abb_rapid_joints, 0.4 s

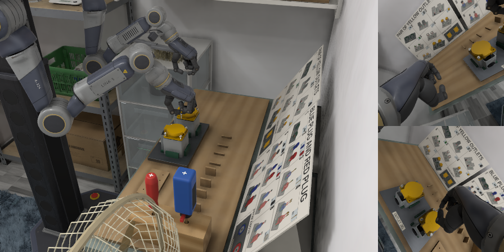R joints -14 20 -14 98 4 -81 2, 479 3 152, -1 -1 -100, 88 47 -1, 0, tips 17 35 107, 19 54 109, 7 43 70, -10 41 62, -21 40 56. L joints 36 -1 -18 124 10 -87 -15, 400 261 162, 0 0 -100, -100 0 0, 6, tips 18 -32 107, 18 -62 108, 6 -44 74, -10 -40 66, -22 -39 59. Torso joints 665. Base. Camera 817 -887 743, -28 78 -55, 95 33 -1
T_ROB_R: MoveAbsJ [-14.4,20.4,-13.9,98.2,4.2,-81.3,1.5], vmax, fine, tool0;
T_ROB_R: g_MoveTo 0.0;
T_ROB_R: Set_thumb [17.1,35.4,106.6];
T_ROB_R: Set_index [18.7,53.9,108.6];
T_ROB_R: Set_middle [6.8,43.2,70.4];
T_ROB_R: Set_ring [-9.5,41.1,62.4];
T_ROB_R: Set_little [-20.9,40.1,56.2];
T_ROB_L: MoveAbsJ [35.7,-1.4,-17.8,124.0,10.3,-87.2,-15.0], vmax, fine, tool0;
T_ROB_L: g_MoveTo 6.4;
T_ROB_L: Set_thumb [17.7,-31.7,106.7];
T_ROB_L: Set_index [18.0,-62.3,107.9];
T_ROB_L: Set_middle [6.2,-43.8,74.0];
T_ROB_L: Set_ring [-9.9,-40.4,66.2];
T_ROB_L: Set_little [-21.7,-39.4,59.1];
Set_torso [665.5];
Set_base [0.0,0.0,0.0];

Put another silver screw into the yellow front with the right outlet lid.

T_ROB_R: MoveAbsJ [-16.2,27.1,-15.9,86.1,15.1,-75.9,-11.3], vmax, fine, tool0;
T_ROB_R: g_MoveTo 0.3;
T_ROB_R: Set_thumb [17.2,37.9,105.6];
T_ROB_R: Set_index [19.7,50.9,106.6];
T_ROB_R: Set_middle [6.7,43.2,70.3];
T_ROB_R: Set_ring [-9.6,41.1,62.3];
T_ROB_R: Set_little [-20.6,40.1,56.1];
T_ROB_L: Set_thumb [17.6,-31.7,106.7];
T_ROB_L: Set_index [18.0,-62.2,107.8];
T_ROB_L: Set_middle [6.1,-44.0,74.2];
T_ROB_L: Set_ring [-9.9,-40.5,66.4];
T_ROB_L: Set_little [-21.7,-39.4,58.7];
Set_base [0.0,0.1,0.0];
